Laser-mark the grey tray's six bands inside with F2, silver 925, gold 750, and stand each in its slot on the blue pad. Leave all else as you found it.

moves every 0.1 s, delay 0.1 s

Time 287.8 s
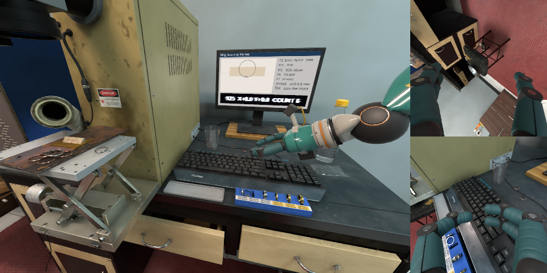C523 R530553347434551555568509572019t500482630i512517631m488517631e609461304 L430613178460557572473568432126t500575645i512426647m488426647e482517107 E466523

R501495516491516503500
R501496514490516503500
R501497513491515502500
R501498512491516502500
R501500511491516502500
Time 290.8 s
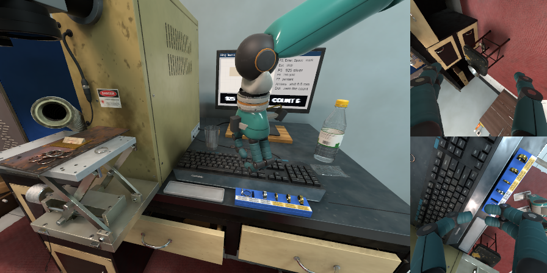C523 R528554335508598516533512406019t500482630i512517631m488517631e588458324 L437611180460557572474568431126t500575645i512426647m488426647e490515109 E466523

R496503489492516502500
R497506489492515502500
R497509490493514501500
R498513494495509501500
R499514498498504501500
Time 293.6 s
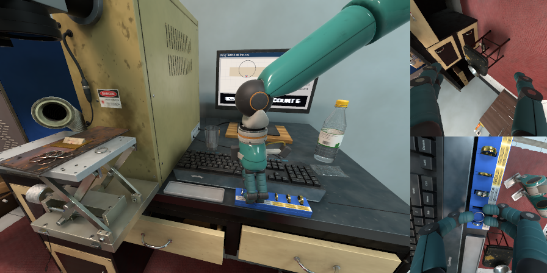C523 R530572328508600496500496400014t500484630i512514631m488515631e584468326 L437611180459557572474568431126t500575645i512426647m488426647e490515109 E466523

Rt500502498i500500499m500497498
Rt500502497i500499498m500496497
Rt500504498i500498499m500496498
R501499500
R502498500
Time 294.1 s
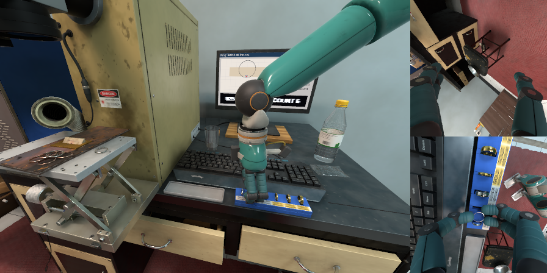C523 R530572328508600496500496400013t500484629i512512629m488515631e584468326 L437611180459557572474568431126t500575645i512426647m488426647e490515109 E466523

R502496500i500499500m500495498
R501494500
R500492500
R500491500
R500490500
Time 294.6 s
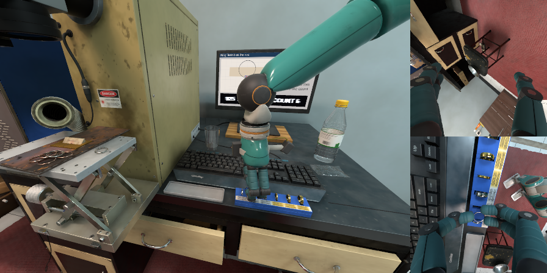C523 R530569328508600496500496400012t500484629i512511629m488515631e586466325 L437611180459557572474568431126t500575645i512426647m488426647e490515109 E466523

R500492500
R500496500
hold
hold
R503494504502495500500
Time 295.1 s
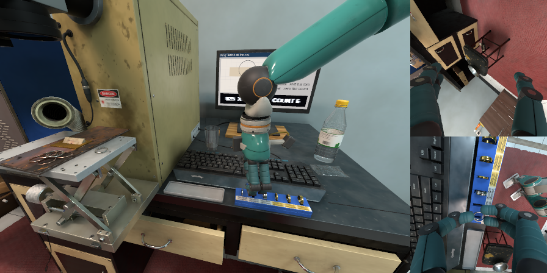C523 R531566328508600496500496400012t500484629i512511629m488515631e587465325 L437611180459557572474568431126t500575645i512426647m488426647e490515109 E466523

R507488509505489500500
R509484512508486500500
R510483512508485500500
R511482513508484500500
R511482513509484501500
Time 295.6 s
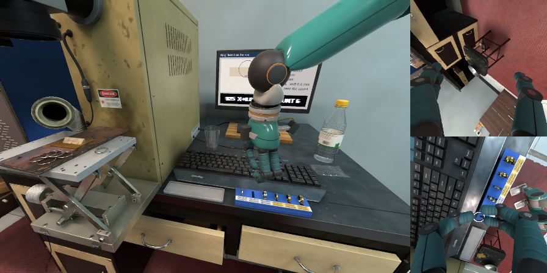C523 R535559334507599509523508403012t500484629i512511629m488515631e592460322 L437611180459557572474568431126t500575645i512426647m488426647e490515109 E466523

R510483513509484501500
R510483514509484500500
R509484514509484500500
R508486514509484500500
R508488515509484500500
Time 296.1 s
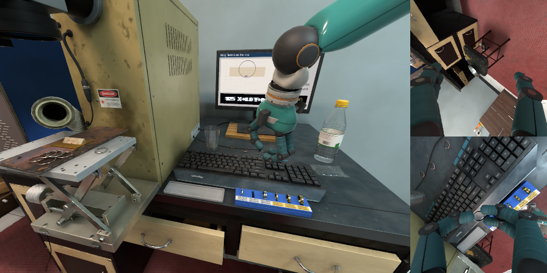C523 R540550342500596527551524417012t500484629i512511629m488515631e602455316 L437611180459557572474568431126t500575645i512426647m488426647e490515109 E466523

R507490515509484500500
R505492515510485499500
R504494516510485499500
R502496517510485499500
R501499517510485498500
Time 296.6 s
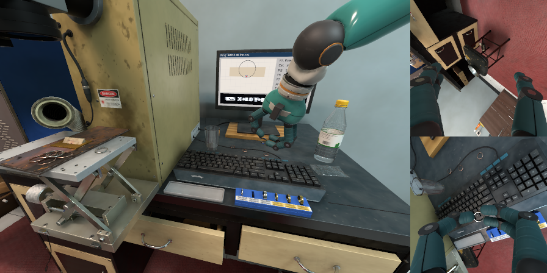C523 R543545351490590543573536442012t500484629i512511629m488515631e609452310 L437611180459557572474568431126t500575645i512426647m488426647e490515109 E466523

R499502517511485497500
R497504517511486497500
R496505514511486498500
R495504511511486498500
R495503508511486498500
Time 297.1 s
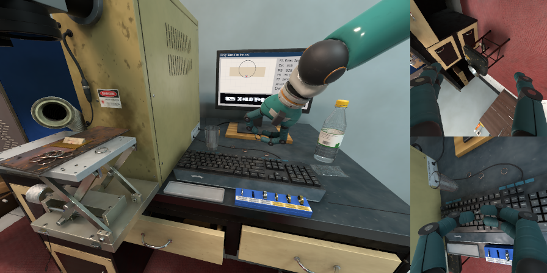C523 R541546359481581555586541469012t500484629i512511629m488515631e610454310 L437611180459557572474568431126t500575645i512426647m488426647e490515109 E466523

R494502505511486498500
R493501501511485498500
R493500498511485498500
R494500496511486498500
R493500493511486499500
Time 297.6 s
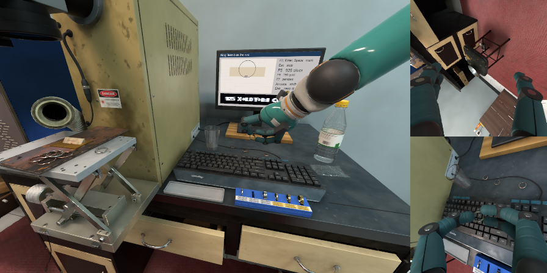C523 R537547362468570564592540503012t500484629i512511629m488515631e611457310 L437611180459557572474568431126t500575645i512426647m488426647e490515109 E466523

R492499490511485499500
R492498489511485499500
R492498488511485499500
R493499487510485499500
R494499487510485499500
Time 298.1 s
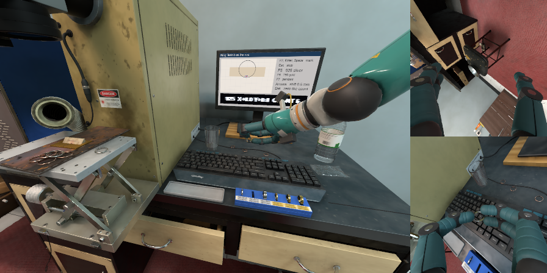C523 R532546356449556565586533539012t500484629i512511629m488515631e613459308 L437611180459557572474568431126t500575645i512426647m488426647e490515109 E466523

R495500487511485498500e502500499
R496502486511485498500
R496502486511485499500
R498503486510485498500
R499504486510485498500
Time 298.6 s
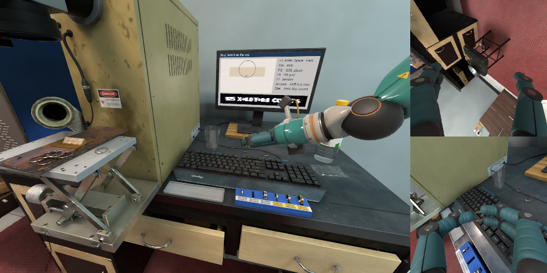C523 R530546349434546560573521565012t500484629i512511629m488515631e615460308 L437611180459557572474568431126t500575645i512426647m488426647e490515109 E466523

R501505485511485498500i500499500m500494497
R502506485511485498500
R502506485511485498500
R503507485511485497500
R504508485510485497500
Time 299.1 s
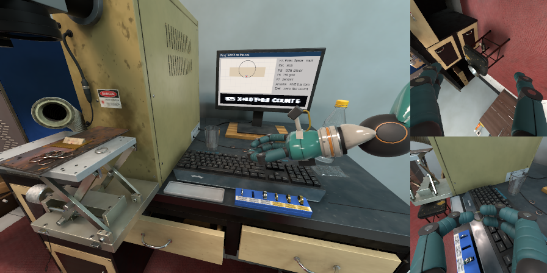C523 R530549339419537546550501587011t500484630i512510629m488515631e616463307 L437611180459557572474568431126t500575645i512426647m488426647e490515109 E466523

R505509485510485498500
R505509485511485498500
R505509485510486497500
R504510485510486497500
R504513486510486498500
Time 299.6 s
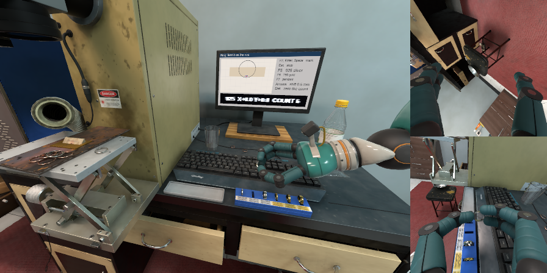C523 R532553331411534531526483595011t500484630i512510629m488515631e617465307 L437611180459557572474568431126t500575645i512426647m488426647e490515109 E466523

R503518490507490499500
R502521496503495499500e492516508
R501521499e490516509
R499517500
R499510500
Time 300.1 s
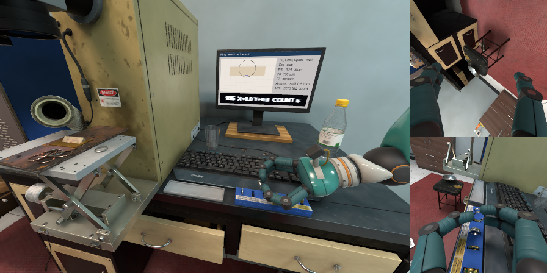C523 R527565324408534521511472595011t500484630i512510629m488515631e607474307 L430613178460557572473568431126t500575645i512426647m488426647e482516107 E466523

hold
hold
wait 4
R498502501
R496504502
R494505503
